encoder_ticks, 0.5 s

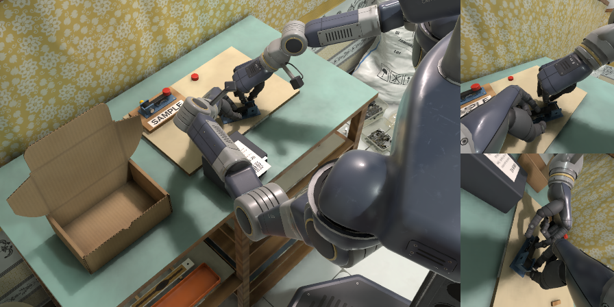R joints 63 69 -107 84 77 -33 -35, 537 -258 32, 20 -16 -97, 62 79 0, 0, tips 15 38 125, 16 54 126, 7 45 67, -10 42 59, -21 41 54. L joints -24 45 -5 41 50 -57 -15, 531 -191 47, -38 -49 -78, -78 63 -2, 11, tips 15 -29 124, 15 -65 125, 6 -44 75, -10 -40 66, -21 -39 60. Torso joints 586. Base. Camera -3 617 1056, 36 -52 -77, -84 -54 -3
2766,2832,829,3000,2926,1672,1655,0,15,38,125,16,54,126,7,45,67,-10,42,59,-21,41,54,1773,2559,1995,2514,2618,1401,1878,11,15,-29,124,15,-65,125,6,-44,75,-10,-40,66,-21,-39,60,586,0,0,2048

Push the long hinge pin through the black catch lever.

2727,2814,906,2885,3150,1534,1504,0,16,45,122,17,45,123,7,45,67,-10,42,59,-21,40,54,1771,2561,1993,2495,2613,1404,1877,17,15,-29,124,11,-78,127,6,-43,75,-10,-40,66,-21,-39,60,586,0,0,2048
